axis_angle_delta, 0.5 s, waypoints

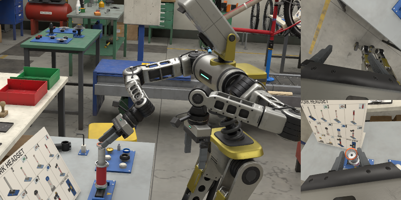R 527 27 950, 77 -1 -64, -1 -100 0, 39. L 300 380 1032, 0 0 -100, 0 -100 0, 110. Base. Camera 856 1611 1662, -29 -90 -31, -96 29 5

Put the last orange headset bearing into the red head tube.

right position: 0.0 0.1 -1.7; gripper: 2.9
base: 0.0 0.0 0.0
